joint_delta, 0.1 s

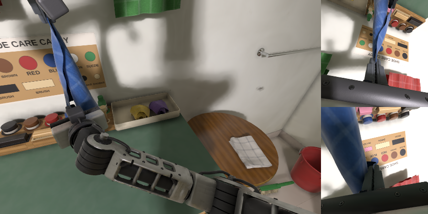R joints 39 -5 -62 95 -26 -53 53, 511 174 994, 87 48 -9, -48 88 0, 2. L joints 126 30 -88 100 73 -101 -97, 507 144 1227, 72 25 -64, -33 94 0, 2. Torso joints 377. Base. Head -10 37. Camera 126 -15 1265, 79 -14 -60, -17 -99 0

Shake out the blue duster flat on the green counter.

R496518490557525453461501 L499499504491508498501501 E500500
